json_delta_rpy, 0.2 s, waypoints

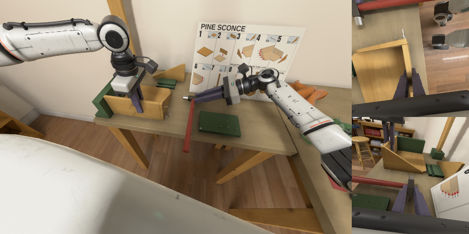R 555 69 37, -13 86 -50, 99 16 1, 20. L 396 270 57, 0 1 -100, -99 -16 -1, 10. Base. Head 20 52. Camera 141 25 414, 58 21 -79, 34 -94 0

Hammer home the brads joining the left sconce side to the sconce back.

{"right": {"position": {"x": -1.4, "y": -0.1, "z": 1.4}, "rotation": {"roll": 0.2, "pitch": 0.6, "yaw": 0.0}, "grip": 0.00}, "left": {"position": {"x": -0.9, "y": 2.1, "z": -1.9}, "rotation": {"roll": -0.2, "pitch": 0.1, "yaw": -0.1}, "grip": 0.00}, "base": {"forward": 0.0, "left": -0.2, "turn_left": 0.0}, "head": {"pan": -0.1, "tilt": 0.0}}
